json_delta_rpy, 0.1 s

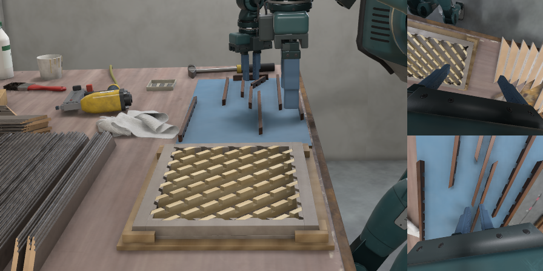R 390 -424 98, 1 0 -100, -88 -48 -1, 20. L 328 420 266, 0 -1 -100, 1 100 -1, 110. Base. Camera 380 1418 516, 8 -95 -30, -100 -7 -4

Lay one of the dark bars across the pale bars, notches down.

{"right": {"position": {"x": -5.1, "y": -27.9, "z": 0.1}, "rotation": {"roll": 0.3, "pitch": -0.1, "yaw": -6.0}}}
